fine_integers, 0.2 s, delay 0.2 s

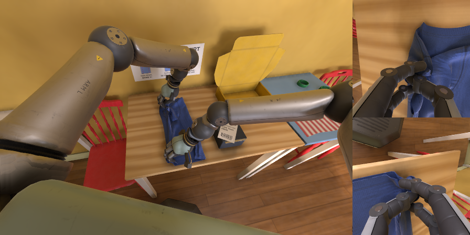R 358 87 44, -16 47 -87, -34 80 50, 0, tips 0 1 140, 23 -11 139, 0 14 150, -23 -8 141. L 636 187 75, -1 35 -94, 35 -87 -33, 0, tips 0 0 141, 23 15 139, 0 -15 149, -23 7 141. Base. Head 11 52. Camera 130 15 624, 60 12 -79, 20 -98 0
35816,8686,4392,5744,-29197,-7891,0,0,122,13991,2303,-1057,13907,0,1406,14965,-2303,-797,14143,63647,18714,7488,-27385,-4989,-823,0,0,-24,14061,2303,1462,13930,0,-1518,14947,-2303,703,14125,0,0,0,1998,9020

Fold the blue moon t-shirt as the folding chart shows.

36147,7734,3843,5596,-28519,-9607,0,0,1810,12766,2303,-1084,13874,0,-1272,13764,-2303,-1256,13856,64696,16856,4944,-26726,-4764,-1271,0,0,-1919,12735,2303,1538,13860,0,1208,13734,-2303,1131,13835,-3,0,2,1972,9017
